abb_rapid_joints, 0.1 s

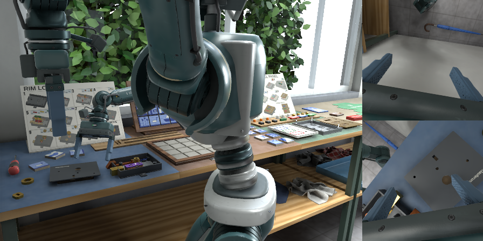R joints 66 48 -82 97 -82 62 -54, 452 -131 68, -5 51 -86, 100 9 0, 104. L joints 18 128 4 137 133 -79 78, 252 299 319, -1 -1 -100, -64 76 0, 110. Torso joints 407. Base. Camera -84 737 452, 24 -94 -25, -97 -25 2
T_ROB_R: MoveAbsJ [65.7,48.2,-81.7,97.0,-82.4,62.4,-54.2], vmax, fine, tool0;
T_ROB_R: g_MoveTo 104.5;
T_ROB_L: MoveAbsJ [17.7,128.1,3.8,137.1,132.8,-79.2,78.0], vmax, fine, tool0;
T_ROB_L: g_MoveTo 110.0;
Set_torso [406.7];
Set_base [0.0,0.0,0.0];

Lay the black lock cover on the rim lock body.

T_ROB_R: MoveAbsJ [64.9,50.4,-82.8,100.3,-87.8,51.4,-37.0], vmax, fine, tool0;
